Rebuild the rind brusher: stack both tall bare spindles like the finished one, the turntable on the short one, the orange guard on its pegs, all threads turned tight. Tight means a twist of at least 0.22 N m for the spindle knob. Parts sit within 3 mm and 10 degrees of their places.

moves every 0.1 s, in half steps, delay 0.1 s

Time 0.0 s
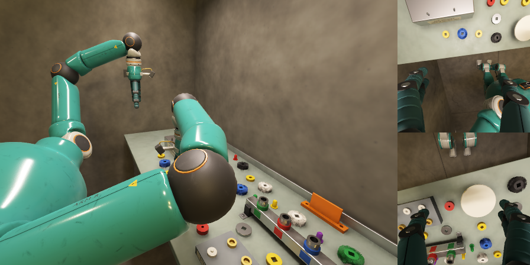C519 R491588381500600499471501596126t500425646i512574647m488574647e501540307 L433542462500600499528499404126t500575645i512426647m488426647e366516455

hold
R500494500e502504501 L500496500e502502508
R500482500e505510506 L498484499e504502522
R500466500501500498500e504504508 L496468499501500498500e506494531
R498454499e500490507 L497454501e505478525
R498444499499500497500e494478508 L498444499e504462512
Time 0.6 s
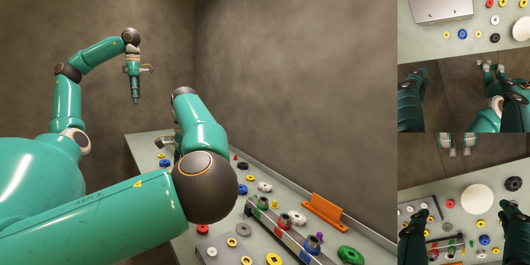C519 R491582381501600500471500596126t500425646i512574647m488574647e502541308 L433537462501600500528500404126t500575645i512426647m488426647e367515459

R498444499e490472508 L497444498500500500500e502454504
R498452499e489468505 L497452498e498456503
R500456500e487466501 L498458499499500497500e495458504
R497458501e486466500 L498460499e492456502
R497458501501500498500e483466500 L497458501e492450497
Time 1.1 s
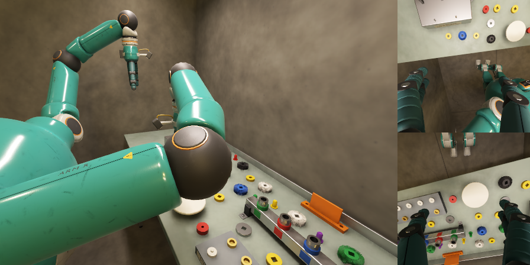C519 R490567380502600500471501596126t500425646i512574647m488574647e499532310 L432523461502600500528499404126t500575645i512426647m488426647e367504461

R500458500e480464498 L498458499e490446493
R501460498e477466499 L500460500e491442489
R501464498e474470499 L502464501e490440483
R502476501499500502500e472478502 L506472502e493438478
R503490502498500503500e469488503 L511484502501500503500e495440475
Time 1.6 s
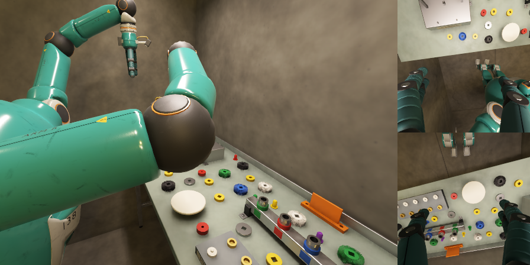C519 R490556380503600500471501596126t500425646i512574647m488574647e493523309 L431511461502600499528499404126t500575645i512426647m488426647e364489458

R504506501499500504500e482508505 L512500504499500504500e506466485
R504510501e496516502 L508508503
R503510499 L505508503
hold
hold
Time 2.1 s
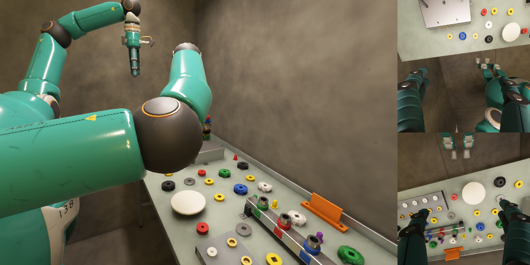C519 R491557381500600500471500596126t500425646i512574647m488574647e489524310 L434511462500600499528499404126t500575645i512426647m488426647e365481455

E499501
L498498499 E483507
E455519
E423532
E403540
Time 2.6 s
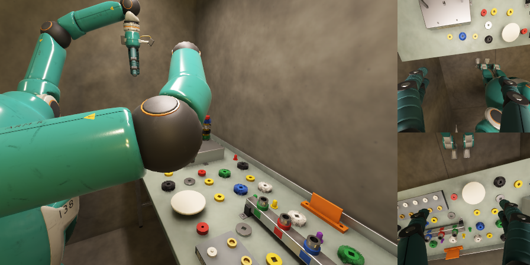C519 R491557381500600500471500596126t500425646i512574647m488574647e489523310 L433511462500600499529499404126t500575645i512426647m488426647e365481455

E402540
E424531
hold
hold
hold
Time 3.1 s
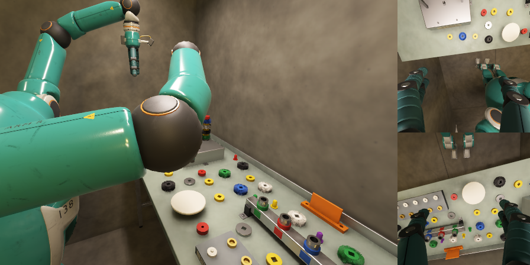C519 R491557380500600500471500596126t500425646i512574647m488574647e489523310 L433511462500600499529499404126t500575645i512426647m488426647e365481455

hold
hold
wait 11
R505498486500502500500t500507500i500493500m500493500e503488484 L497502492
R510496469500504500500t500512500i500488500m500488500e505476462 L491504479
R518492443500506500500t500511500i500489500m500489500e505460434 L483506463
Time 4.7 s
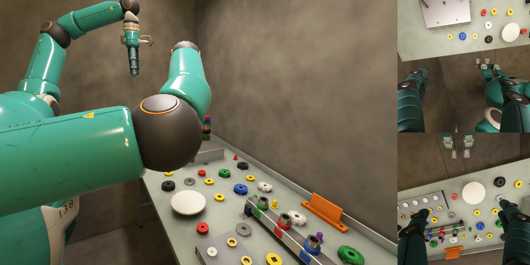C519 R491557380500600500472501596126t500426646i512572647m488572647e490522309 L433511461500600499529499404126t500575645i512426647m488426647e364481455

R524488421500508500500t500509499i500490499m500490499e502448414 L476506448
R526488412500508500500t500507500i500489500m500489500e497450404 L474508442
R526488410500510500500t500506500i500489500m500489500e494468407 L474510442
R528488410500510500500t500506500i500488500m500488500e492488413 L474510442
R528490410500510502500t500506500i500489498m500489498e492500417 L474510442
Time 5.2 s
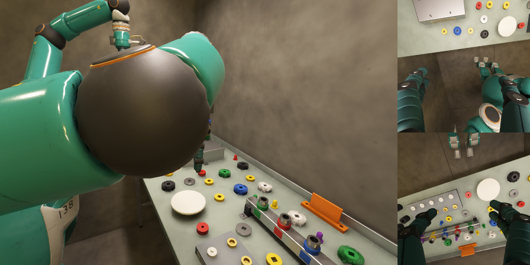C519 R498554359501600500479500598095t500442646i512554647m488554647e490511286 L427513448500600500528500404126t500575645i512426647m488426647e358483455

R529488408500510502500t500507500i500489494m500489494e488500421 L474508442
R529492408498510500500t500508500i500491493m500491493 L474510442
R526488410500510500500t500509498i500494493m500494493 L472508442
R526490410500508500500t500509495i500497495m500497495 L474510442
R528488412500508500500t500509491 L474510442
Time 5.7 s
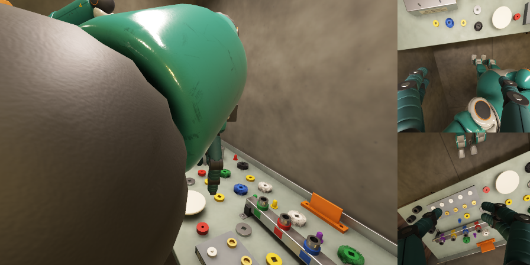C519 R506551334500600500488500599069t500452646i512538640m488538640e486512264 L420516432500600500528500404126t500575645i512426647m488426647e353483454

R526488418498510500500t500504499i500498499m500498499 L476508446
R518492437498508500500t500506504i500494499m500494499 L483506461
R513496459t500501499i500501500m500501500 L488504475
R507498480500502500500t500503498i500499500m500499500 L495502490
Rt500506495i500498499m500498499
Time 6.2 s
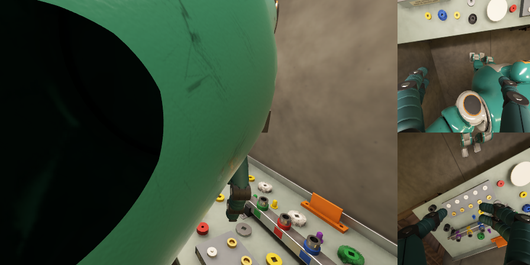C519 R512549315500600500495500600055t500462643i512534637m488534637e480512251 L414518419500600500529500404126t500575645i512426647m488426647e350482451

Rt500500496i500502500m500502500
L500500500
hold
Rt500498499 B505504506
B515510517
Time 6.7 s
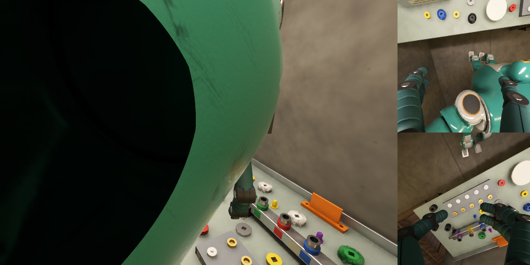C519 R512549314500600500495500600056t500463637i512536637m488536637e480513250 L414518419500600500528500404126t500575645i512426647m488426647e350481451

B525517530
B534524540
B542529548
B547533555
B549536559
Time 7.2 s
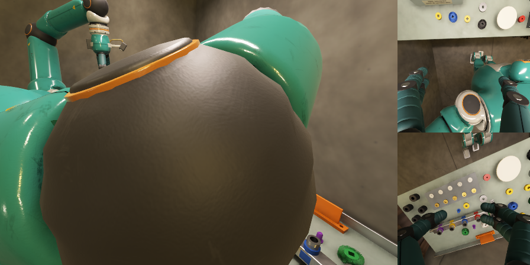C519 R525549344500600500483500599058t500462636i512537637m488537637e501513276 L416518436500600500540500408126t500575645i512426647m488426647e348482460

B550537560
B548535558
B545533553
B539528547
B532522538
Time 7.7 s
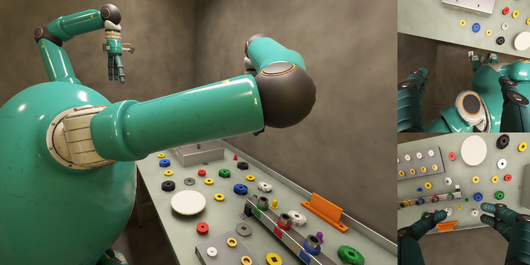C519 R540549402500600500462500593058t500462636i512537637m488537637e532513330 L413518467500600499559499419126t500575645i512426647m488426647e342482476

B523516528
L497498492500500500500 B513509516
hold
hold
hold
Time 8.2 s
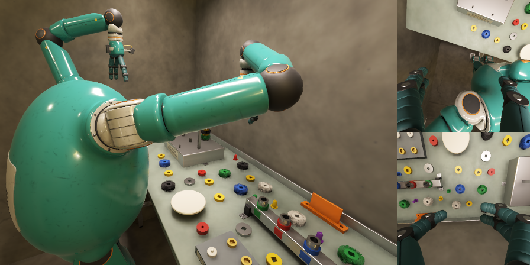C519 R542549426500600500454500589058t500462636i512537637m488537637e540512354 L410518480500600499566499425126t500575645i512426647m488426647e338482481

hold
hold
hold
L500500500
hold
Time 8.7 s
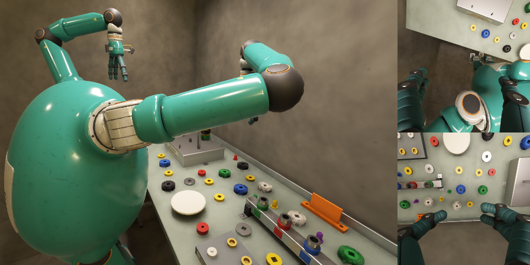C519 R542549425500600500454500589058t500462636i512537637m488537637e540513353 L410518479500600499566499425126t500575645i512426647m488426647e338482481

hold
hold
R499512490t500499501i500501501m500501501
R499528477500498500500
R498548458500496500500i500501501m500501501
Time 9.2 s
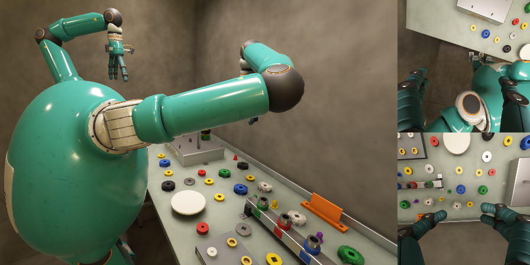C519 R542550424500600500454500589058t500462636i512537637m488537637e540513352 L410518479500600499566499425126t500575645i512426647m488426647e338482481

R496566445500494500500
R495574438500494500500
R496576436500494500500
R497576435500494500500
R497576435500494500500
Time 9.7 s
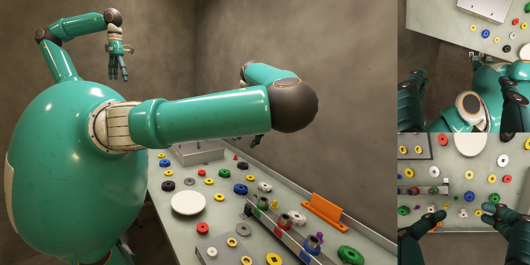C519 R541567409500600500450500586060t500461637i512538638m488538638e538519335 L410518479500600499566499425126t500575645i512426647m488426647e338482481

R496576436500494500500
R496578436500494500500
R497578435500494500500
R497578435500494500500
R496576436500494500500
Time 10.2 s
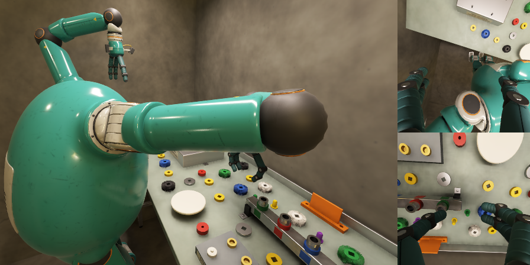C519 R540589392500600500445500583060t500461637i512538638m488538638e531521318 L410518479500600499566499425126t500575645i512426647m488426647e338482481

R496578436500494500500
R498578437498494499500
R497572443
R497556460500496500500
R499538477
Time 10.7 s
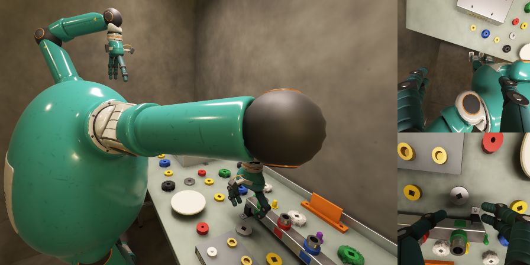C519 R539610375500600500441500580060t500461637i512538638m488538638e524520308 L410518479500600499566499425126t500575645i512426647m488426647e338482481

R500520491
hold
hold
hold
R497516501
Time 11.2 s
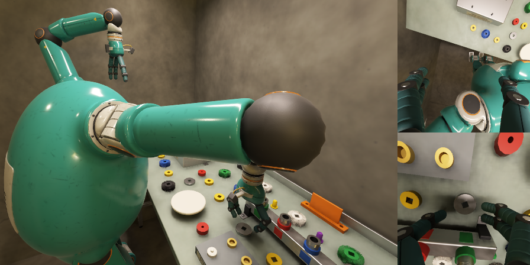C519 R539615372500600500439500580060t500461637i512538638m488538638e524521308 L410518479500600499566499425126t500575645i512426647m488426647e338482481

R495534502
R495542502
R498540499
R500524500
hold
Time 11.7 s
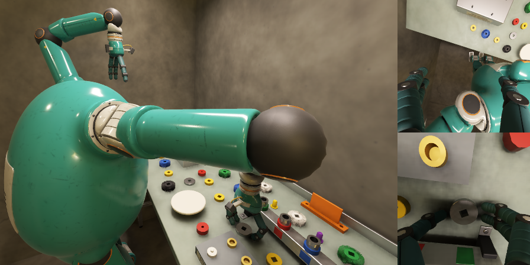C519 R538623372500600500439500580060t500461637i512538638m488538638e526525309 L410518479500600499566499425126t500575645i512426647m488426647e338482481

Ri500500501m500500501
hold
Rt500502499i500495495m500495495
Rt500512493i500488493m500488493
Ri500488493m500488493
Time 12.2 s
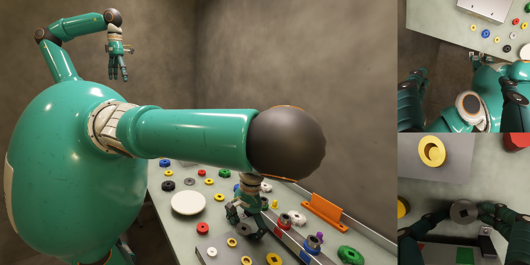C519 R538623372500600500439500580056t500462636i512535636m488535636e526525309 L409518479500600499566499425126t500575645i512426647m488426647e338482481

Ri500490496m500490496
R500500500t500502501i500502500m500503500
Rt500504502i500497499m500498499
Rt500512500i500493498m500493498
Rt500513498i500489497m500490497
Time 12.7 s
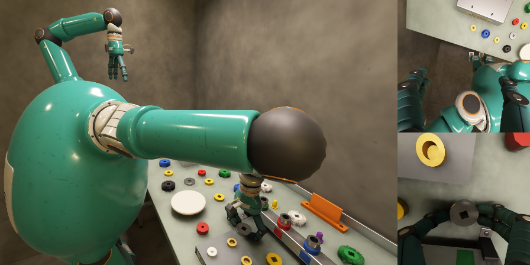C519 R538624372500600500439500580044t500469633i512530632m488530632e526526310 L410518479500600499566499425126t500575645i512426647m488426647e338482481

Rt500513496i500486494m500486494
R499504502t500514490
R499506502t500515488i500486494
R500506500i500487495m500488495
R501504498t500515491
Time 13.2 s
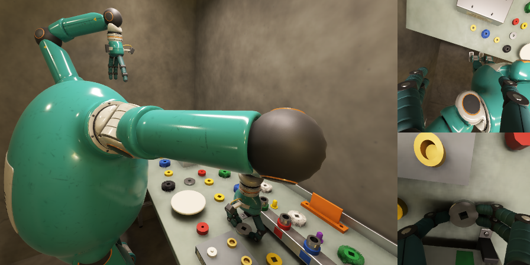C519 R538625372500600500439500580041t500469631i512528631m488527630e527526310 L410518479500600499566499425126t500575645i512426647m488426647e338482481

R501504498e501494503
Rt500514494
hold
hold
R498486508498496499500
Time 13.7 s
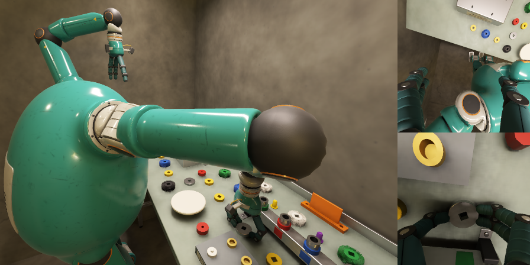C519 R538625372500600501439499579041t500469629i512528631m488527630e527525310 L410518479500600499566499425126t500575645i512426647m488426647e338482481

R494468519498490499500
R490444540500484500500
R484424558500480500500
R478422573500476500500
R476430581500476500500
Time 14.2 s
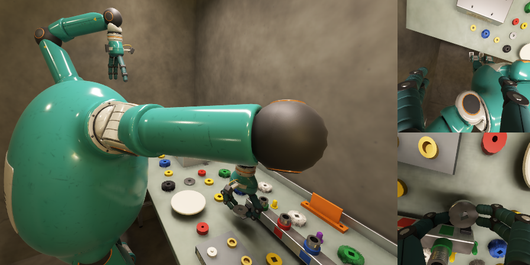C519 R535611382500600500429500571041t500469629i512528631m488527630e528524312 L410518479500600499566499425126t500575645i512426647m488426647e338482481

R476438585500476500500
R474442589499476502500
R472448592499476502500e541510584
R471452594500476500500e536504593
R471454594500476500500
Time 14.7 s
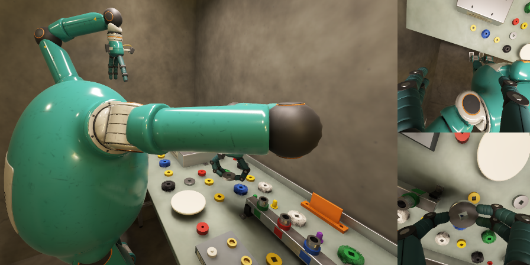C519 R528595406500600500415500552041t500469629i512528631m488527630e538527330 L410518479500600499566499425126t500575645i512426647m488426647e338482481

R473456595500476500500
R473456595502476501500
R473456595502476501500
R470454596500476500500
R471456594500478500500
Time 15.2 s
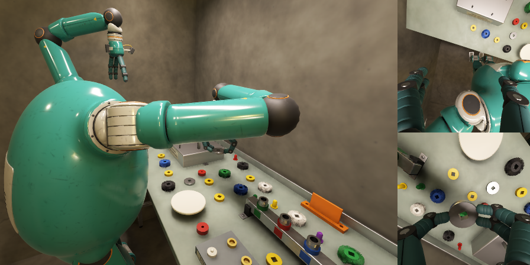C519 R520583432500600500405500531041t500469629i512528631m488527630e543527358 L410518479500600499566499425126t500575645i512426647m488426647e338481481

R473456595500478500500e486482600
R473458595500476500500e478478598
R472460596503476499500
R471460598503476499500
R471468598500476500500
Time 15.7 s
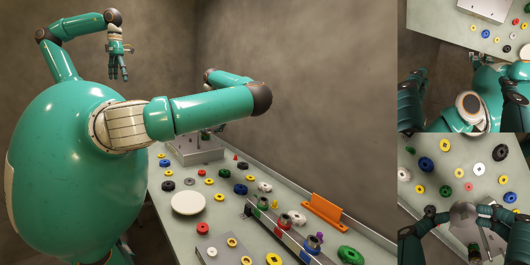C519 R512571458500600500400500509041t500469629i512528631m488527630e538523385 L410518479500600499566499425126t500575645i512426647m488426647e338482481

R470474600500476500500
R470486600503476499500
R472494596503476499500
R480502574501482498500t500514495i500487494
R486506550501488498500
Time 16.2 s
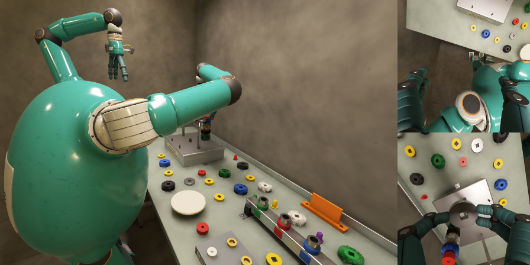C519 R504567485500600499401500487041t500469629i512528631m488527630e523521411 L410518479500600499566499425126t500575645i512426647m488426647e338482481

R494506524
hold
hold
hold
R501510503e502500496
